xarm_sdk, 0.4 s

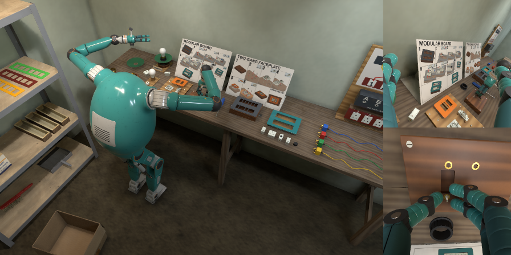R 493 -277 871, 3 7 -100, -14 99 7, 8, tips 0 -14 146, 12 11 146, -12 12 147. L 533 213 1163, 64 -76 -7, -70 -62 35, 126, tips 0 75 145, 12 -74 147, -12 -74 147. Base. Camera -862 -991 2171, 58 35 -73, 51 -86 0
right.set_servo_cartesian([493.5, -277.0, 870.7, 176.0, 2.1, -171.8])
right.set_gripper_position(55)
right.move_thumb(0.0, -14.0, 145.7)
right.move_index(11.5, 10.9, 146.4)
right.move_middle(-11.5, 11.7, 146.9)
left.set_servo_cartesian([532.8, 213.4, 1163.2, 101.7, -68.9, 29.3])
left.set_gripper_position(850)
left.move_thumb(0.0, 74.9, 145.4)
left.move_index(11.5, -73.7, 146.9)
left.move_middle(-11.5, -73.7, 146.9)
base.move(0.0, 0.0, 0.0)

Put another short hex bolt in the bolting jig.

right.set_servo_cartesian([493.8, -276.2, 885.6, 175.9, 2.2, -171.8])
right.set_gripper_position(81)
right.move_thumb(0.0, -15.0, 145.7)
right.move_index(11.5, 13.5, 146.4)
right.move_middle(-11.5, 14.2, 146.9)
left.set_servo_cartesian([532.8, 213.6, 1163.4, 101.7, -68.9, 29.3])
left.move_thumb(0.0, 75.1, 145.9)
left.move_index(11.5, -73.6, 147.0)
left.move_middle(-11.5, -73.6, 147.0)
base.move(0.1, 0.0, 0.0)
